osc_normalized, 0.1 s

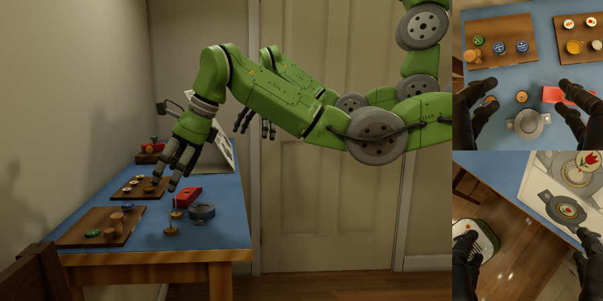R 548 -202 119, 19 23 -95, 80 -60 2, 126, tips 18 -74 147, 18 74 147, -18 74 147, -18 -74 147. L 641 217 95, 45 6 -89, 11 -99 -1, 81, tips 18 49 147, 18 -48 147, -18 -48 147, -18 48 147. Base. Camera 350 776 288, 28 -93 -23, -96 -28 -3

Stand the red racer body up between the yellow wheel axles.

[0.000, 0.000, 0.000, 0.000, 0.000, 0.000, -1.00, 0.000, 0.000, 0.000, 0.000, 0.000, 0.000, 0.000, 0.000, 0.000, 0.000, 0.000, 0.000, 0.017, -0.099, 0.001, -0.001, 0.024, -0.017, -0.80, 0.000, 0.035, 0.003, 0.000, -0.035, 0.003, 0.000, -0.035, 0.003, 0.000, 0.038, 0.003, 0.000, 0.000, 0.000]
